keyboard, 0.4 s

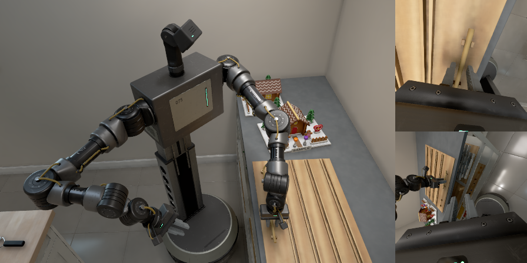R -143 922 511, 63 77 10, -64 59 -49, 19. L 208 1157 644, 0 100 0, -100 0 3, 26. Base. Camera 1189, -7 67 74, 100 10 0

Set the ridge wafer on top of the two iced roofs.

L> d1 w1 x19
